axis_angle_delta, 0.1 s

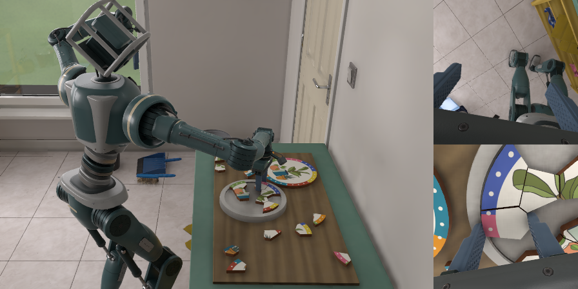R 435 -388 51, 0 0 -100, -94 -35 0, 55. L 329 301 399, 0 -1 -100, 0 -100 1, 110. Base. Camera -791 -1342 1033, 63 62 -47, 70 -71 1

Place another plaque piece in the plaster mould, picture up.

right position: 0.0 0.0 -0.1; rotation: 0.06 -1.00 -0.04 0.1; gripper: 7.0
left position: 0.0 0.0 0.0
base: 0.0 0.0 0.0
